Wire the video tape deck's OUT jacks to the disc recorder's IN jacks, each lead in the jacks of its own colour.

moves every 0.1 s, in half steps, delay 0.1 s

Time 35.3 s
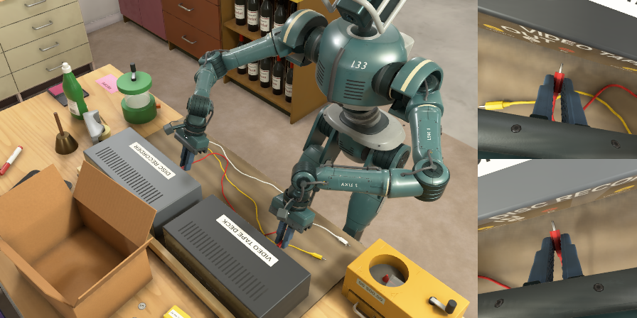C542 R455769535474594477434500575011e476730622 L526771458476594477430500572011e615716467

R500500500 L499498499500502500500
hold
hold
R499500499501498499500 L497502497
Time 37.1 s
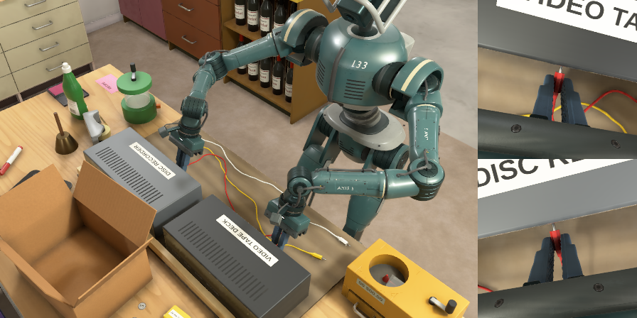C542 R452769533475594477432500573011e476729619 L523771455476594477432500573011e611717468

R482500484
R481500485
R485500489
R488500492
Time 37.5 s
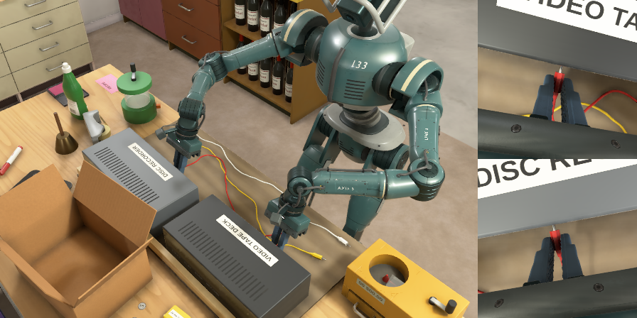C542 R450769531476594477431500573011e476729616 L523771455475594477432500573011e611717468

R488500492
hold
hold
hold
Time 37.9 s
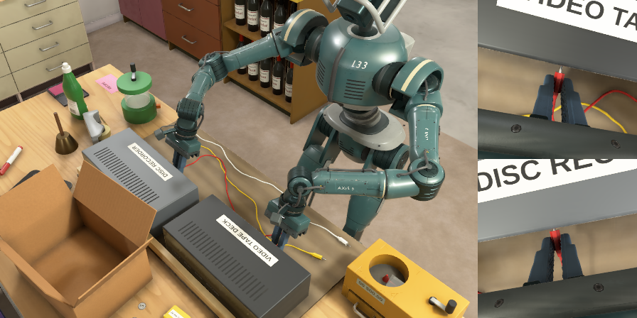C542 R450769531476594478431500573011e476729616 L523771455475594477432500573011e612717468

L499500499500500500513
L500500500
hold
L500500500
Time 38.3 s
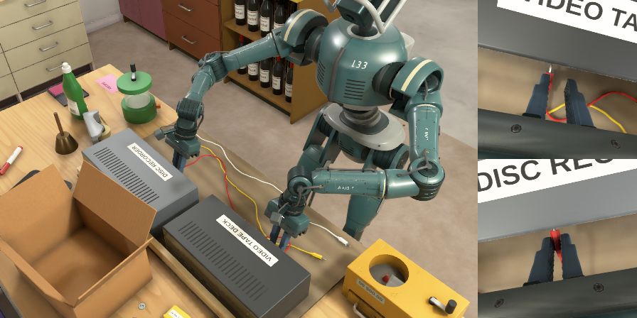C542 R450769531476594478431500573011e476729616 L523770456475594477432500573024e612717468

L503484503
L506460505
L505432513500504500500e505462494
L495412520500508500500e501456496
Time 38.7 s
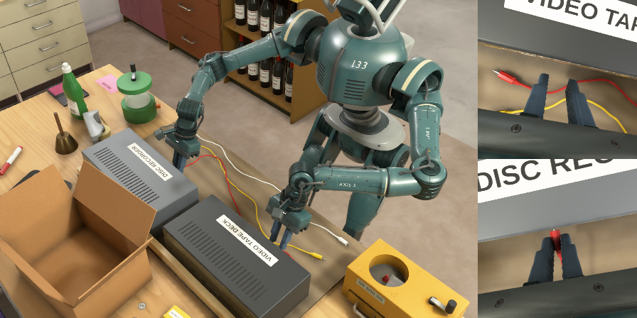C542 R450769531476594478431500573011e476729616 L524764457475594477432500573024e613712467

L467418532499512501500
L438440543499514501476
L414464549500516500500
L404482547500516500500
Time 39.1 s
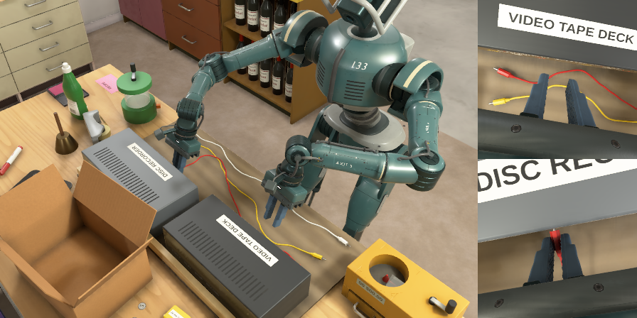C542 R450769531476594478431500573011e476729616 L512747466472594479441500580015e602707470

L404494547499514501500
L401498548497514503500e414492543
L401504548497516503500e416492550
L404510545499516501500e420498557
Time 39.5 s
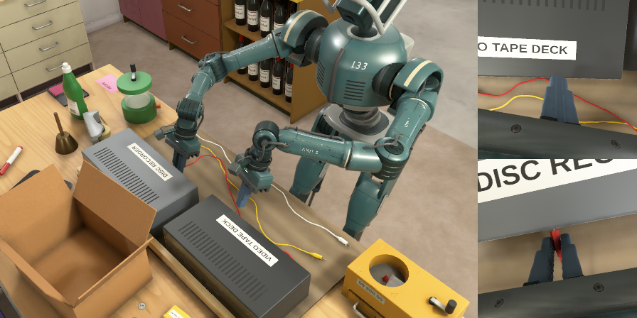C542 R450769531476594478431500573011e476729616 L491746477468593482450500587000e582705479

L423526535499512501500e437506550
L447540525500506503500
L475548509
L494548503
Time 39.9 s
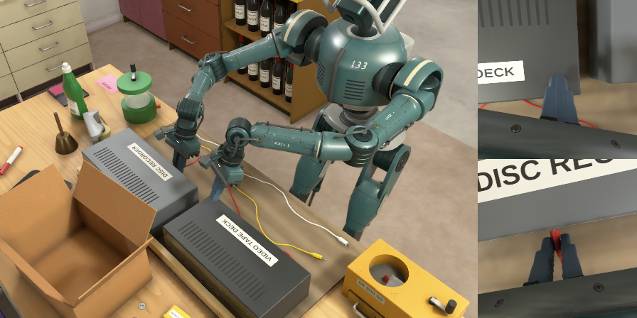C542 R450769531476594478431500573011e476729616 L480752483467593483455500589000e572708488

L501540501
L501536501
L501538501
hold
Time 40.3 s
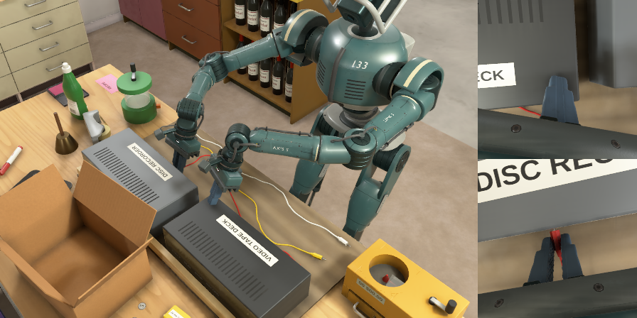C542 R450769531476594478431500573011e476729616 L479755483464592482455500589000e573709487

L501538501503502494500
hold
hold
R490500490
R488500489
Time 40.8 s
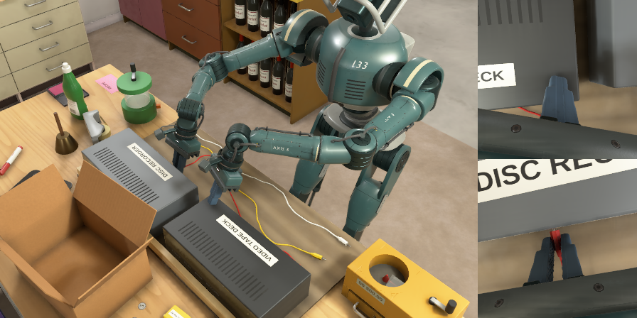C542 R450769531476594477431500573011e476729616 L479755483464592482456500590000e573709487

R484500485
R481500482 L501538501
R481500482
R484500482
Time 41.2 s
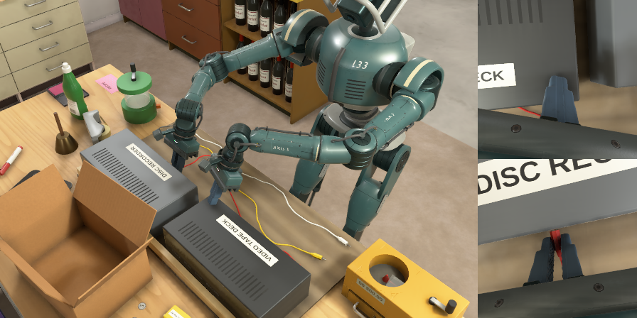C542 R449769530476595479432499573011e476729615 L479755483464592482456501590000e573709487

hold
hold
hold
R487504485492498506500
R487508488490498507500
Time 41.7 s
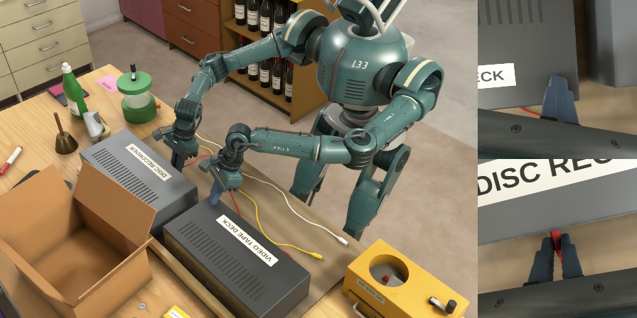C542 R449769530475594478432499573011e476729615 L479755483464592482456501590000e573709487

R485508486
R482508484494500503500
R481508482
R479510481496500504500
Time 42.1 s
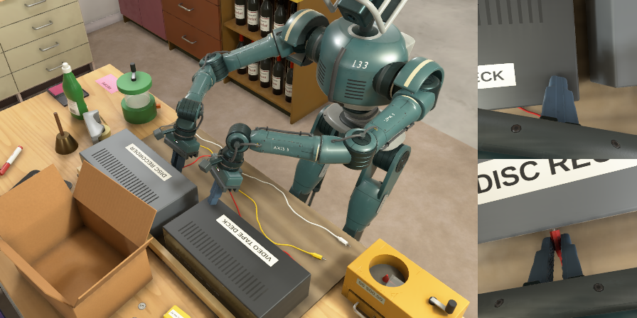C542 R448769530474593475431500573011e476729616 L479755483464592482456500590000e573709487

R481510482
hold
R482510484
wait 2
R484508485 L503524503
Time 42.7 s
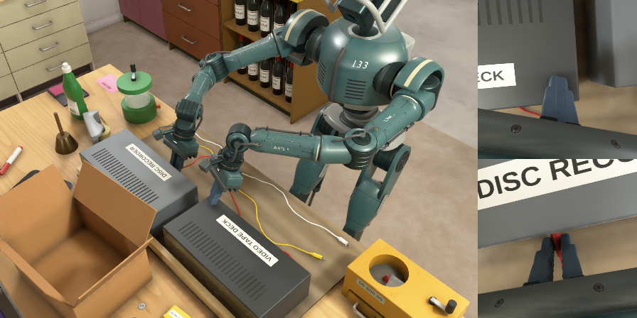C542 R448769530474593476432500573011e476729615 L479755483464591482456500590000e573709487

R485508486 L507510504504498493500
L513486504504490496500
L517464499504482498500
L528458488506474500500
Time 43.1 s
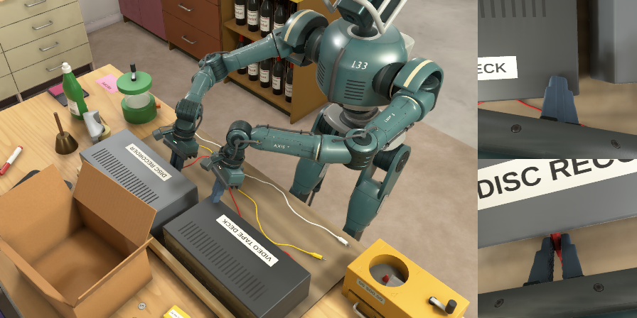C542 R448769530474593476432500573011e476729616 L483749484467592480447499585000e574707486

L540474477506466500524
L548488468506464503500e537490469
L550496467506464503500e538494467
L548502466506464500500e537496475
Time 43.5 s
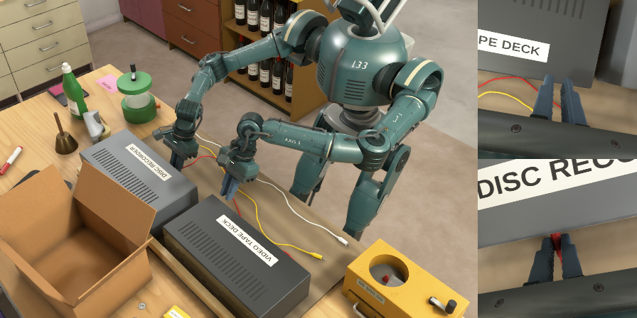C542 R448769530474594476432500573011e476729616 L494746478471593476426495568024e582705480

L548506466506464500500
L548508466504464501500
L548510466504464501500
L547512467504464501500
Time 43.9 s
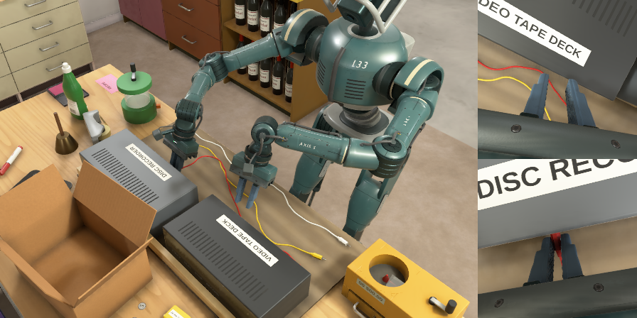C542 R448769530474594476432500573011e476729616 L504746472476593472413492548024e590706475

L547512464504464501500
L545514466504466501500
L548516466506464503500
L547518467507464501500e535504486
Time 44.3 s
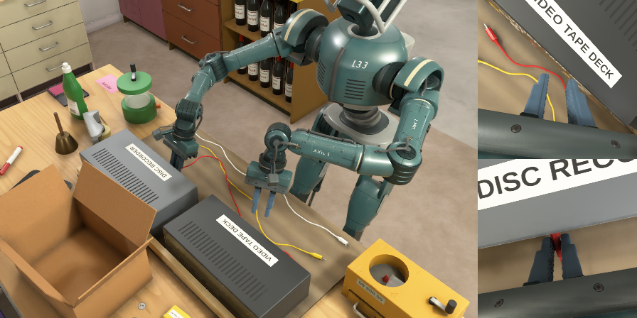C542 R448769530474594476432500573011e476729616 L517749464483594469402488518024e598708471

L545518466506464500500e536502487
L545522466504464501500e532506489
L543526469504464501500
L541530470504464501500
